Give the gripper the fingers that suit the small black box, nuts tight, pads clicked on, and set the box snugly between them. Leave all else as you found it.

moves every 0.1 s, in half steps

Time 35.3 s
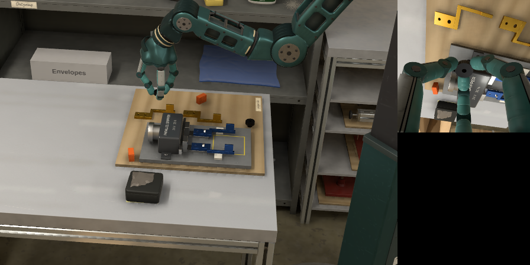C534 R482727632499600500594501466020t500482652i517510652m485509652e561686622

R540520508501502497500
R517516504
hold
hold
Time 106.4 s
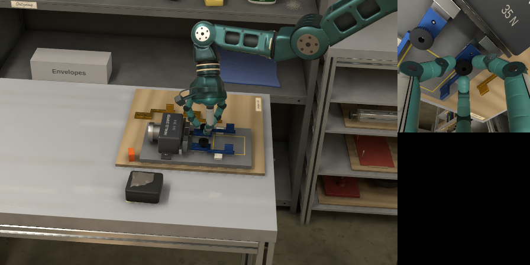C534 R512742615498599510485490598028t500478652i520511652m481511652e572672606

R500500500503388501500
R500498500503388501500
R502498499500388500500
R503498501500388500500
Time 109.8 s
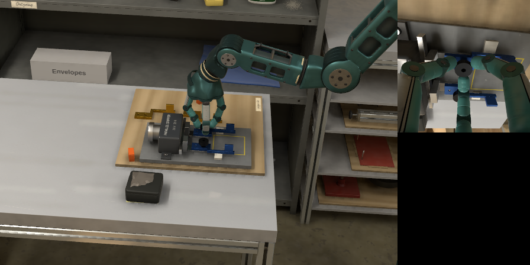C534 R512743615504600498588496454025t500479652i518510652m482511652e590687595

R500500500500518500500t500499500i496498500m504498500
R502500499499554498500t500499500i500500499m504498500
R503500501498590497500t500503499i497498499m502499499
R499500503499608498500t500509497i493496497m506497497
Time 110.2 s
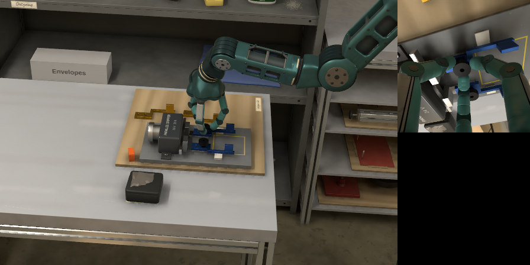C534 R512743615504600495566494425024t500478653i516509652m484510653e587686594

R498500501499612498500t500513495i488493494m510494494
R498500501499614498500m512493493
R501500502497614499500
R501498502496614500500m511493494
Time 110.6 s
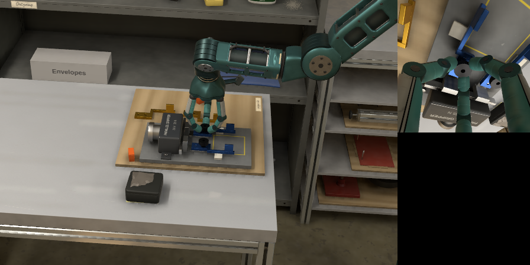C534 R512743615498600492479492402020t500481652i515509652m484509652e576678594

R501498502496614500500
R501500502497614502500
R503498501498612501500
R503498501498612501500
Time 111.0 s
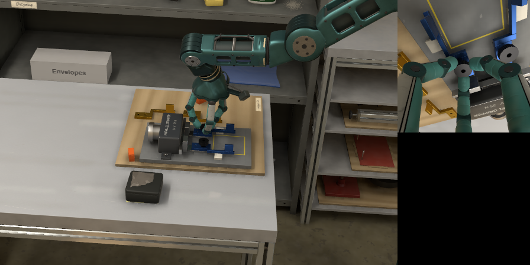C534 R512743615491599495415489449020t500481652i515509652m484509652e567668597

R503500501497612502500
R503498501498614501500
R502498499498614501500
R502498499498614501500
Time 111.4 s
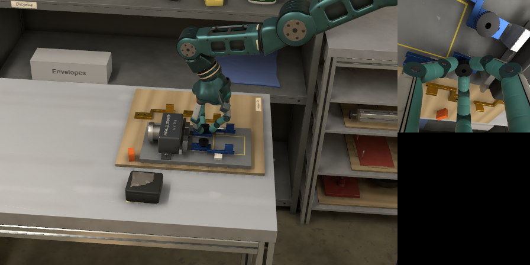C534 R512743615489599503402489518020t500482652i516509652m484509652e562661602

R500498500498612501500
R500500500498614501500
R500500500498614501500
R500500500497614502500
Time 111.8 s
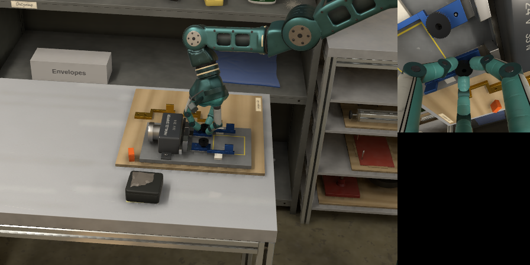C534 R512743615496599511455489589020t500482652i516509652m484509652e566666606

R500500500497614502500
R500500500495614503500
R501500502495614503500
R501500502496614505500t500509496i487493493
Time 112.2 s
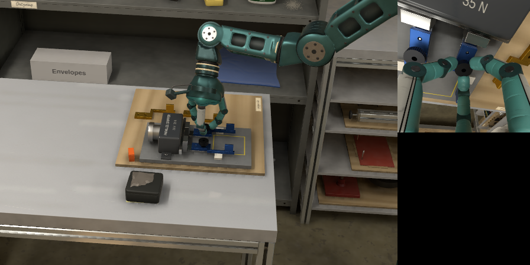C534 R512743615504600508534491593020t500481652i516509652m484509652e576676606

R501500502498614504500
R501500502499614506500
R502500499499614506500
R502498499500614504500
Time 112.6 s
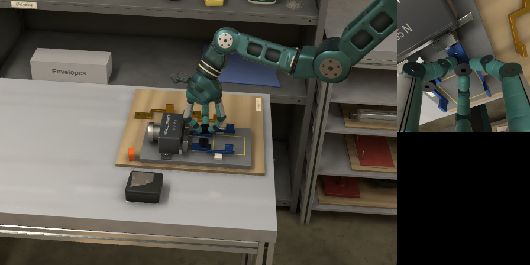C534 R512743615506600502588493547020t500481652i516509652m484509652e586684601

R500498500500606504500i488493494m510495495
R500498500501568506500
R500498500503528505500
hold
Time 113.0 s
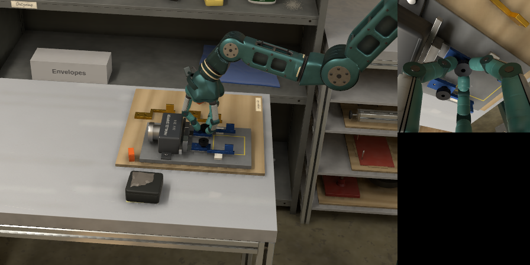C534 R512743615505600500600495498020t500481652i515509652m484509652e590687598

Rt500508496i491494495m509496496
Rt500507497i493495496m507497497
Ri493495496m507497497
Ri492495497m507497497
R500496500500500500500m507497497
hold
Ri492494496m507497497
hold
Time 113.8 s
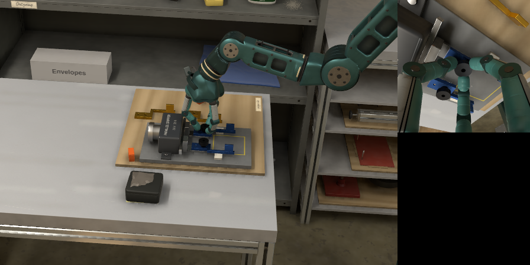C534 R512743615505600500600495498021t500481652i516509652m484509652e590687597

hold
R500498500500490500500t500503499i496497498m504498499
R500498500500474500500t500501500i499500500m501500500
R502498499499438498500t500499500i501500500m499500500
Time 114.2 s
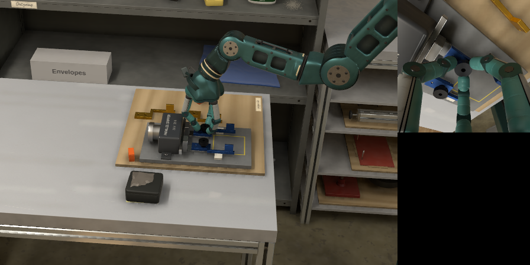C534 R512743615505600501600495507022t500480653i516509652m483510652e590687598

R502498499501404497500t500498500i501501500m499501500
R500498500501388497500t500498499i502501499m498501499
R499498498501384497500
R500498500502382499500
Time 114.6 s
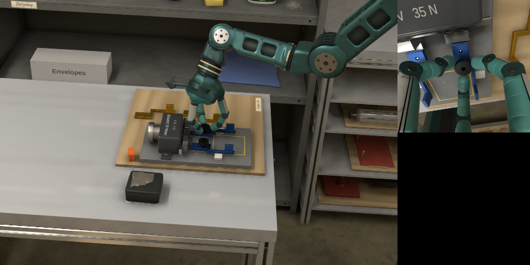C534 R512742615505600506568493573027t500477652i518511652m482510652e583682603

R500500500502382499500
R500500500502382499500
R500498500503384498500i501501500
R500498500504384500500
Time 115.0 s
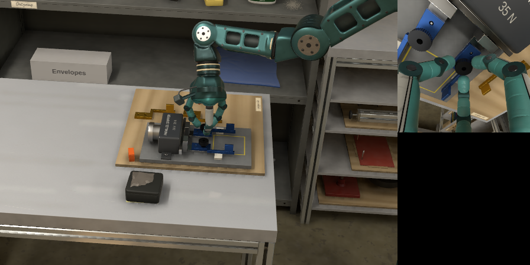C534 R512742615498599510479490597028t500477652i519511652m481511652e573672606

R500498500503384501500
R502500499503384501500m499501501
R502500499501384502500
R500500500500384500500i500500501
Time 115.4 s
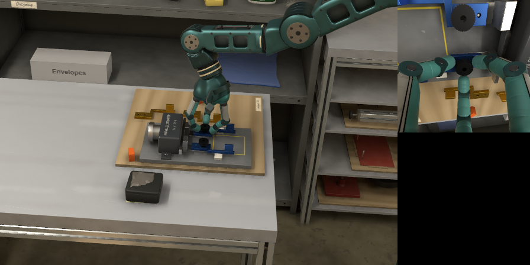C534 R512743615490599507419488557029t500477652i520511652m480511652e565664605

R500498500500384500500
R498498501502382499500
R500500500502382499500
R498500501501382497500
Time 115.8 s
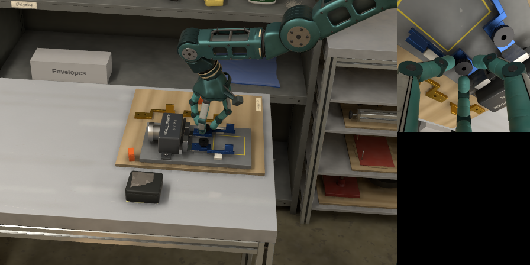C534 R512742616488599497404488476029t500477652i520511653m480511652e564664600

R500500500502384496500
R498500501503384498500
R499502498504384500500
R499500498504384500500
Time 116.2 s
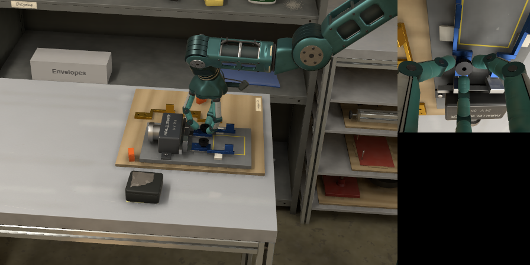C534 R512742615497600491464491407029t500477652i520511653m480511652e571673595

R501500497504384500500
R502502499504384500500
R502502499504392502500
R501502502504430502500
